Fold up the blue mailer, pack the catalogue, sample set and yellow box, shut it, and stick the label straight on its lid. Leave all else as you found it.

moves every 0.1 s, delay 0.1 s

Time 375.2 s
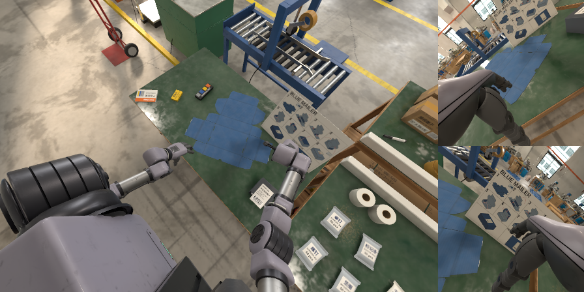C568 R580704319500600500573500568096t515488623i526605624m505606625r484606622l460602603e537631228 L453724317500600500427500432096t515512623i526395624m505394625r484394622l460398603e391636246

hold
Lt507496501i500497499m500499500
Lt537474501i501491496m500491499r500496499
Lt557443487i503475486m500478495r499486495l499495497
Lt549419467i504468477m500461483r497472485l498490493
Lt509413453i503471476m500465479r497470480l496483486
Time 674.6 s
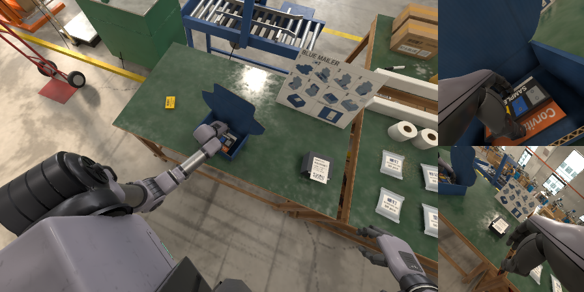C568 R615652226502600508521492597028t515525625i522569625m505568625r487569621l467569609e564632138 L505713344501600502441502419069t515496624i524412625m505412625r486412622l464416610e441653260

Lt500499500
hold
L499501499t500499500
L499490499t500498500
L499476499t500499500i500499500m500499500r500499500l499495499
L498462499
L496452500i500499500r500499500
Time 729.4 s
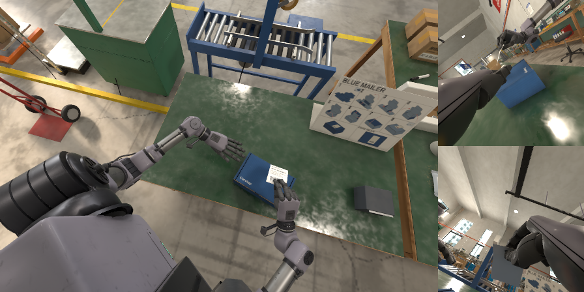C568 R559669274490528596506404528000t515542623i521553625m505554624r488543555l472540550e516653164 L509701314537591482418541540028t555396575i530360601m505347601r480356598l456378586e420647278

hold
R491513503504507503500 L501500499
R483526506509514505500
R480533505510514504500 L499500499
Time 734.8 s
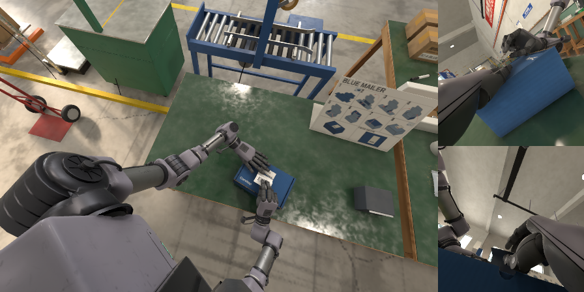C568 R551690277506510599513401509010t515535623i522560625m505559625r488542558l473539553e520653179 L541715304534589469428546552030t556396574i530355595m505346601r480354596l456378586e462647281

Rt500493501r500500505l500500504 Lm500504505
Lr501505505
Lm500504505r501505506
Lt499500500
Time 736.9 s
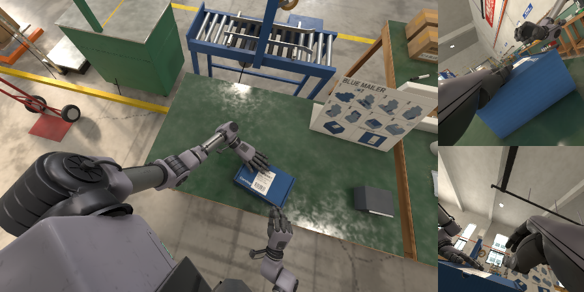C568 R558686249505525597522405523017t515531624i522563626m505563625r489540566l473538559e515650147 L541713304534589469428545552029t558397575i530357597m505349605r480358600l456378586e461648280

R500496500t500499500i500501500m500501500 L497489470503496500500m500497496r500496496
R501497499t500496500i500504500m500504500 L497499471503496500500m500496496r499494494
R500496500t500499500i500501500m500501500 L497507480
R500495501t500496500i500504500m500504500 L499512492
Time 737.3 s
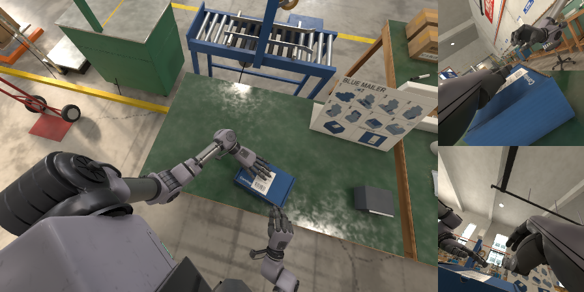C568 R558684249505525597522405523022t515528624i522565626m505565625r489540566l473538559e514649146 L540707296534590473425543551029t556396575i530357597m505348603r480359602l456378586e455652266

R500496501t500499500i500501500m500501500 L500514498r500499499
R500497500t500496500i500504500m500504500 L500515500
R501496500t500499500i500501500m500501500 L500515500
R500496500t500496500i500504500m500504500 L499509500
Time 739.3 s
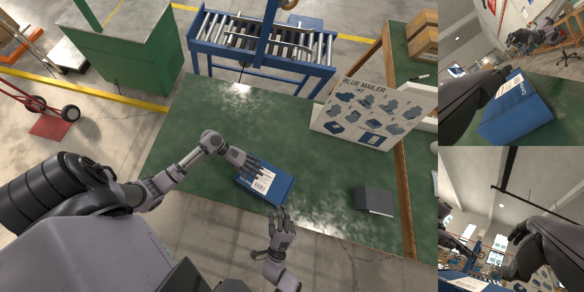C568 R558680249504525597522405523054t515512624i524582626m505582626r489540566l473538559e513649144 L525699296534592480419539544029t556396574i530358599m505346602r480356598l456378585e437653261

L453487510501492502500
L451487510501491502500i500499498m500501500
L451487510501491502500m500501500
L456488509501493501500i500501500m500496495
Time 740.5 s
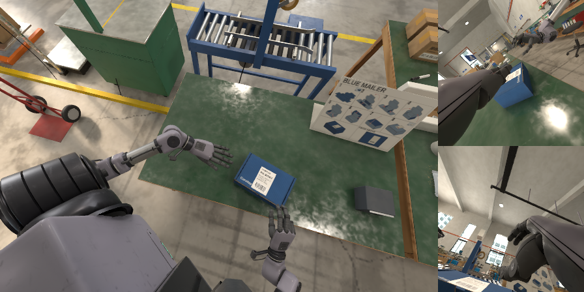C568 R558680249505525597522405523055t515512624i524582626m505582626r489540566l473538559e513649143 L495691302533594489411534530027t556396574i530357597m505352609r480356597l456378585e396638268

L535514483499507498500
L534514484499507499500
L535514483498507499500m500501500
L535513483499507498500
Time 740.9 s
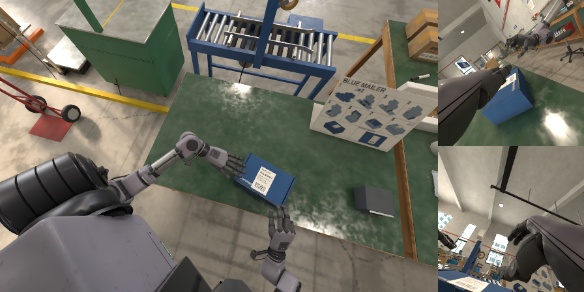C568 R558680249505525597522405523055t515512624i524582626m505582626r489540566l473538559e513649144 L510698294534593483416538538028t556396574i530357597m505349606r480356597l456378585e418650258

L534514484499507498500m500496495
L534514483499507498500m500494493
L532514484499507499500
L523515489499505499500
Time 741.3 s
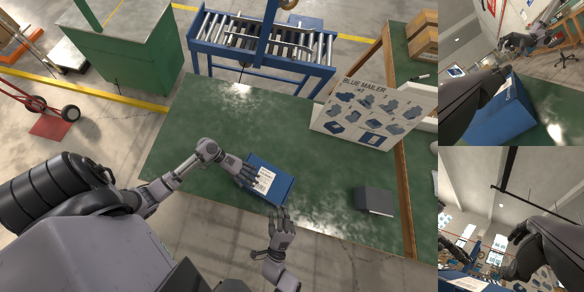C568 R558680249505525597522405523055t515512624i524582626m505582626r489540566l473538559e513649144 L526704286535591478422541547028t556396574i530357597m505350607r480356597l456378585e438654253

L512516494m500501500
L503516498
L500515499500500500500m500497495
L500515500
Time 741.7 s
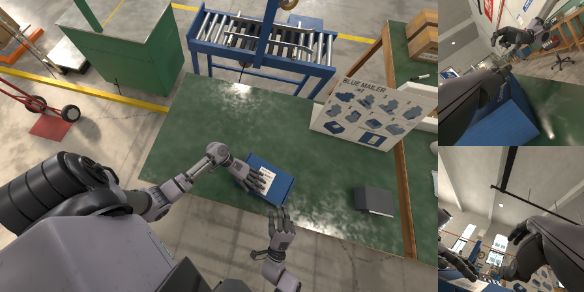C568 R558680249505525597522405523055t515512624i524582626m505582626r489540566l473538559e513649144 L532711283534591475424542550027t556396574i530357597m505352609r480356597l456378585e447654253

L500514501m500495493
L500509500m500498497
Lm500500499r500500501l500500499
Lm500500499r500501502l500500499
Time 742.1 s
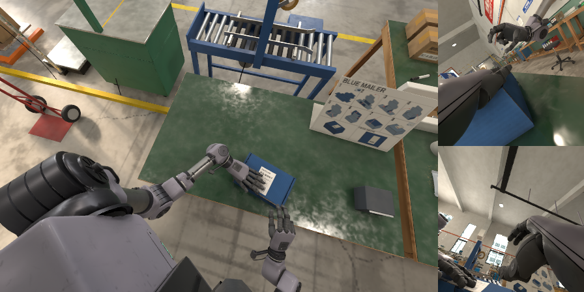C568 R558680249505525597522405523055t515512624i524582626m505582626r489540566l473538559e513649144 L533715283536590475425544550030t556396574i530357597m505346602r480355596l456377585e448654255

Lt499500500m500503502l500501501
Lm500503502
Lm500500498
Lm500500497r500502502
Ll500501501
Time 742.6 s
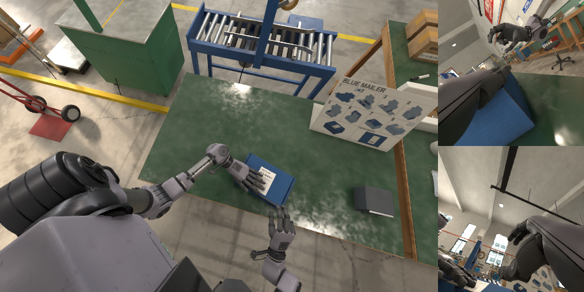C568 R558680249505525597522405523055t515512624i524582626m505582626r489540566l473538559e513649144 L533715283536590475425544550029t554396574i530357597m505346602r480354596l456377585e448654255

L499504499t500499500r500502503l500501502
L499494500m500502500r500503503
L501485503t501500500m500501502r500503503
L510485514t501501500m500500502l500500499
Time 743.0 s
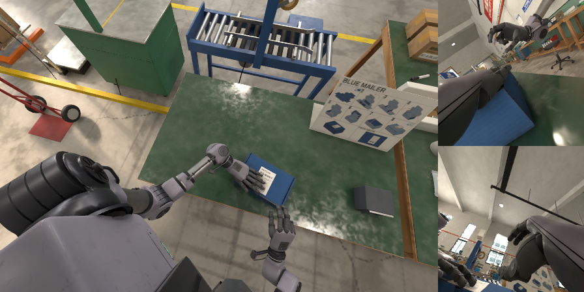C568 R558680249505525597522405523055t515512624i524582626m505582626r489540566l473538559e513649144 L532714283535590475425543550029t555395574i530357597m505347599r480355598l456378585e448654255

L517491526m500500502r500499499l500498498
L520496532m500502503l500499498
L518501531m500500501r500499499l500499499
L511508519l500499498
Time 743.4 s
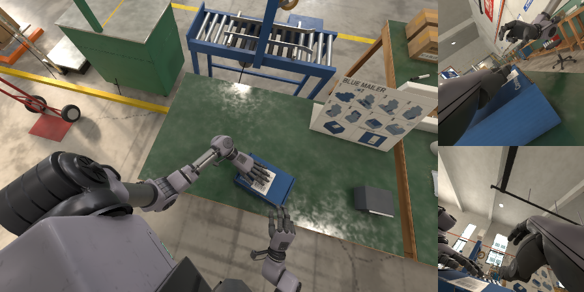C568 R558680249505525597522405523055t515512624i524582626m505582626r489540566l473538559e513649143 L539710292534591475424542550029t555396574i530357597m505347602r480356598l456378586e453653263

L505512508l500499499
L502514502l500499498
L500513501l500499498
L499509501
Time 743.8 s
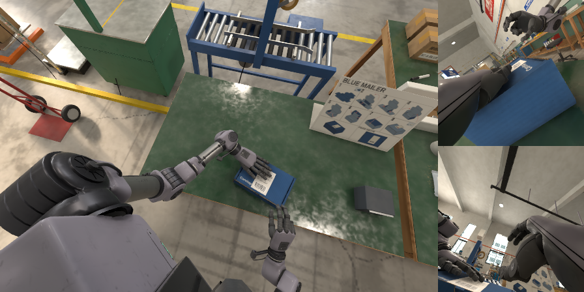C568 R558680249505525597522405523055t515512624i524582626m505582626r489540566l473538559e513649144 L542714298535590475425543550030t556396574i530357597m505346601r480355597l456378586e459651270

Lt502501500
Li500501502
Lt503501500m500502503r500502503
Li500502502m500503503
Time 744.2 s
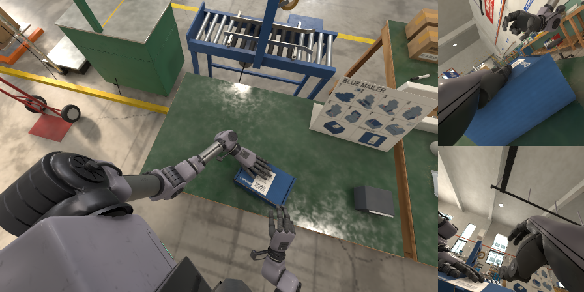C568 R558680249505525597522405523055t515512624i524582626m505582626r489540566l473538559e513649144 L542715298536590475426544550032t557397574i530356596m505345600r480354596l456377585e459651271

L499506499i500501501m500502503r500503503l500500499
Lt499499501m500503503r500501501l500500499
Li500502502r500502502l500500499
L499503499t496499501m500504504r500503504l500500499
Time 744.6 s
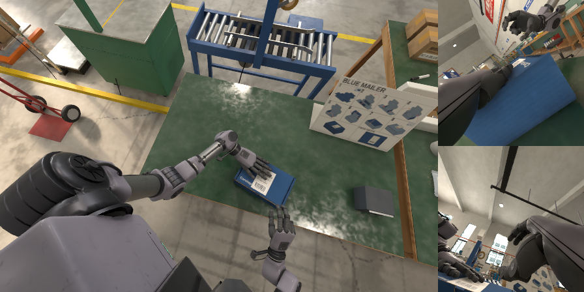C568 R558680249505525597522405523055t515512624i524582626m505582626r489540566l473538559e513649144 L542715298537590475426544550032t559397574i530356596m505345600r480354596l456377585e459651271

L498491499t496498500r500504504l500500498
L496477499t495498500i500502502l500499497
L488469500500498502500t499499500m500501501r500501501
L477469501500496502500t501500500i500499499m500498498r500498498l500499498
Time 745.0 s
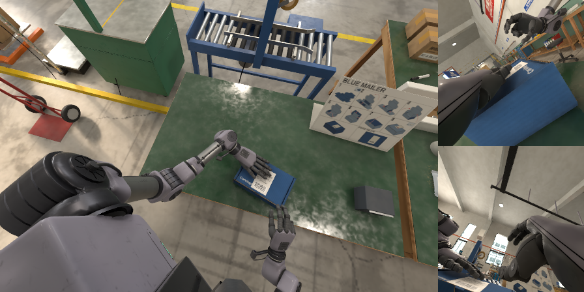C568 R558680249505525597522405523055t515512624i524582626m505582626r489540566l473538559e513649144 L541710298535590476425543550028t555396574i530358598m505349604r480358600l456378586e457651269

L462477503501494502500t501500500
L453484504501492502500t501500500
L450487504501492502500
L449487504501492502500
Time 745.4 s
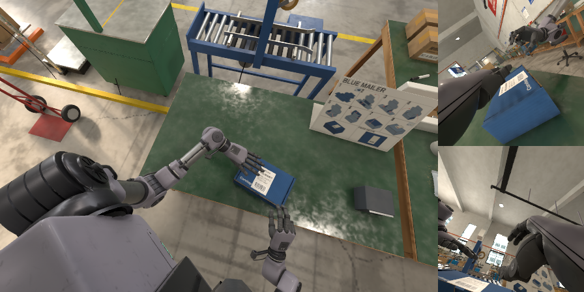C568 R558680249504525597522405523055t515512624i524582626m505582626r489540566l473538559e513649144 L527699299535592480419540543029t556396574i530357597m505347602r480356598l456379587e438653264

L449487504501491502500t501500500
L449487504501491502500t499500500
L450487504501492502500t499500500
L454487504501493502500t497499500
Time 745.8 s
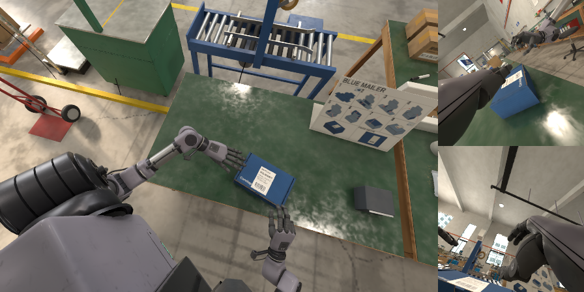C568 R558680249504525597522405523055t515512624i524582626m505582626r489540566l473538559e513649144 L505694301534593487413536533030t557396574i530357597m505347602r480356598l456379587e409646265

L471492502501495501500t500499500
L490497500t499500500
L500500499t501500500
Lt501500500
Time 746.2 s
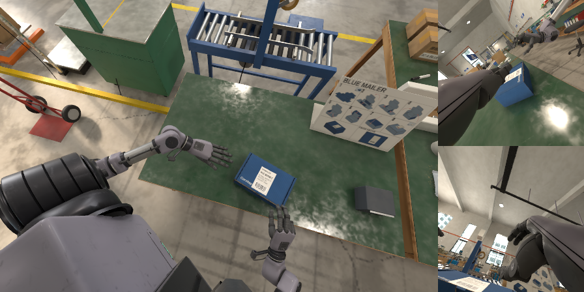C568 R558680249505525597522405523055t515512624i524582626m505582626r489540566l473538559e513649144 L492690302533594490410534527030t557396574i530357597m505347602r480356598l456379587e391635270

Lt500499500
Lt499500500
Lt499500500
hold
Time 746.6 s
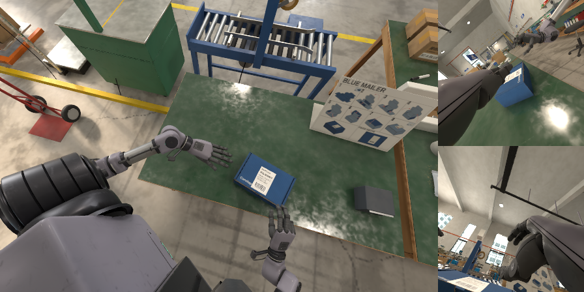C568 R558680249505525597522405523055t515512624i524582626m505582626r489540566l473538559e513649144 L492690302533594490410534527030t558397574i530357597m505347602r480356598l456379587e391635270

hold
hold
hold
hold
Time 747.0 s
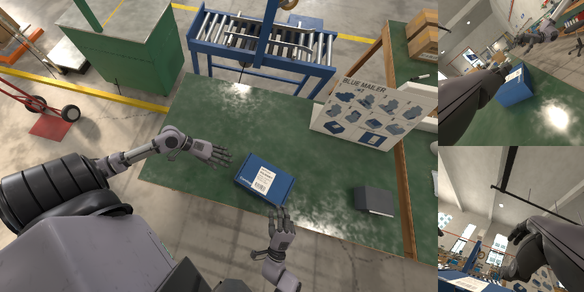C568 R558680249505525597522405523055t515512624i524582626m505582626r489540566l473538559e513649144 L492690302533594490410534527030t556396574i530357597m505347602r480356598l456379587e391635270

Lt501500500
Lt499500500
Lt499500500
hold
hold
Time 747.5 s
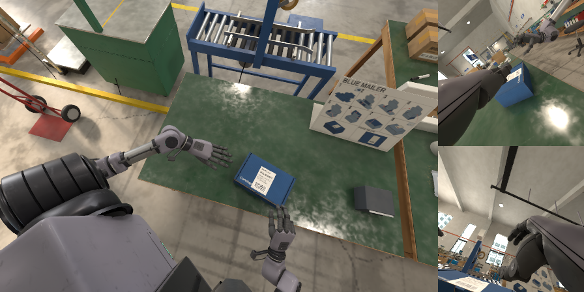C568 R558680249505525597522405523055t515512624i524582626m505582626r489540566l473538559e513649144 L492690302533594490410534527029t555396574i530357597m505347602r480356598l456379587e391635270

hold
hold
hold
Ll499498497
done
